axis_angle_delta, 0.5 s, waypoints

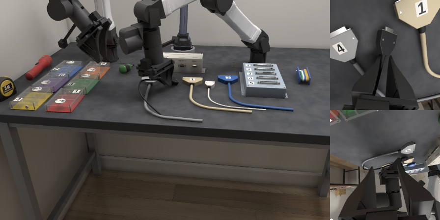R 347 -231 114, 5 64 -77, -100 9 1, 46. L 322 -16 26, -5 10 -99, 52 85 6, 17. Camera 1288 142 447, -87 -15 -47, -16 99 -2

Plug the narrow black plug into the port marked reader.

right position: 0.0 0.0 0.0; rotation: -0.44 -0.04 -0.90 0.1
left position: 0.0 -0.4 -0.7; rotation: -0.61 0.76 -0.23 10.9
